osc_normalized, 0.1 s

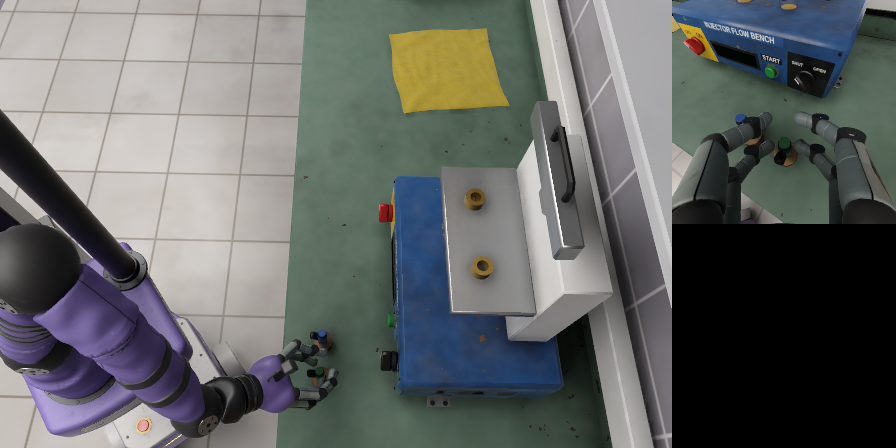R 353 364 86, 12 79 -60, 99 -15 0, 24, tips 18 -20 146, 18 19 146, -18 19 146, -18 -19 146. Camera 530 273 1077, -36 25 -90, 58 81 0

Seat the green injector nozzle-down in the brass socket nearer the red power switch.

[0.000, 0.004, -0.004, 0.000, 0.000, 0.000, 0.75, 0.000, 0.007, -0.001, 0.000, -0.009, 0.001, 0.000, -0.009, 0.001, 0.000, 0.009, 0.001]
